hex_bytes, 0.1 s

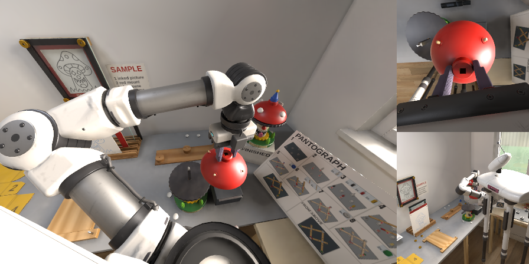R 86 329 253, -1 100 0, 95 1 31, 39. Base. Head 18 43. Camera 1416, 0 68 74, 100 0 0

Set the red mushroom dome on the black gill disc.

800800800800800800BBB800800800800800
